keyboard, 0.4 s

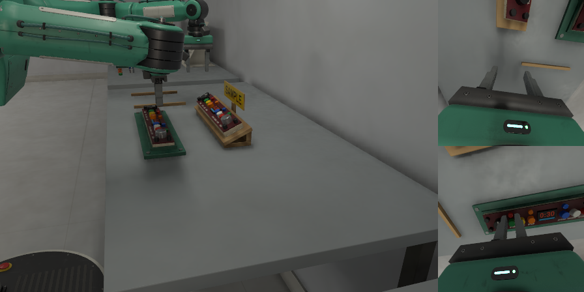R -195 303 1151, 1 100 0, 27 0 -96, 17. L -81 235 1371, 0 100 0, -98 0 -21, 60. Base. Camera 1179, 0 37 93, 100 0 0

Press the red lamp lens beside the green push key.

R> d11 r19 s70 z41
